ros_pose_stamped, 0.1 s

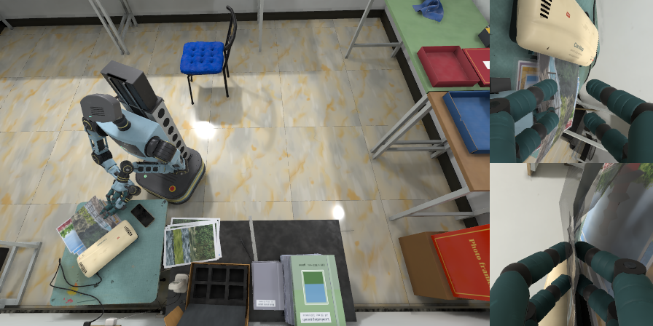R 489 -81 58, 93 -36 -4, -14 -26 -95, 0, tips 18 -6 132, 19 9 133, -19 8 133, -19 -7 132. L 396 4 175, 87 -3 -50, 50 -2 87, 25, tips 19 21 131, 19 -20 131, -19 -20 131, -19 20 131. Base. Camera 401 871 1462, -38 -20 -90, -42 91 -2
right_pose: {position: {x: 0.4886, y: -0.0815, z: 0.0575}, orientation: {x: -0.491, y: 0.528, z: -0.624, w: 0.301}}
right_gripper: {position: 0.0000}
right_thumb: {thumb_x: 0.0185, thumb_y: -0.0062, thumb_z: 0.1323}
right_index: {index_x: 0.0186, index_y: 0.0088, index_z: 0.1331}
right_middle: {middle_x: -0.0186, middle_y: 0.0079, middle_z: 0.1327}
right_ring: {ring_x: -0.0186, ring_y: -0.0068, ring_z: 0.1323}
left_pose: {position: {x: 0.3963, y: 0.0044, z: 0.1754}, orientation: {x: 0.622, y: 0.602, z: 0.349, w: 0.359}}
left_gripper: {position: 0.0252}
left_thumb: {thumb_x: 0.0186, thumb_y: 0.0210, thumb_z: 0.1310}
left_index: {index_x: 0.0186, index_y: -0.0204, index_z: 0.1308}
left_middle: {middle_x: -0.0186, middle_y: -0.0204, middle_z: 0.1309}
left_ring: {ring_x: -0.0186, ring_y: 0.0204, ring_z: 0.1309}
base: {forward: 0.0000, left: 0.0000, turn_left: 0.000}

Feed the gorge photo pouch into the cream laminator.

right_thumb: {thumb_x: 0.0186, thumb_y: 0.0218, thumb_z: 0.1137}
right_index: {index_x: 0.0186, index_y: -0.0326, index_z: 0.1023}
right_middle: {middle_x: -0.0186, middle_y: -0.0308, middle_z: 0.1029}
right_ring: {ring_x: -0.0186, ring_y: 0.0306, ring_z: 0.1028}
left_pose: {position: {x: 0.3963, y: 0.0043, z: 0.1754}, orientation: {x: 0.622, y: 0.602, z: 0.349, w: 0.359}}
left_gripper: {position: 0.0248}
left_thumb: {thumb_x: 0.0186, thumb_y: 0.0211, thumb_z: 0.1312}
left_index: {index_x: 0.0186, index_y: -0.0202, index_z: 0.1307}
left_middle: {middle_x: -0.0186, middle_y: -0.0199, middle_z: 0.1312}
left_ring: {ring_x: -0.0186, ring_y: 0.0199, ring_z: 0.1312}
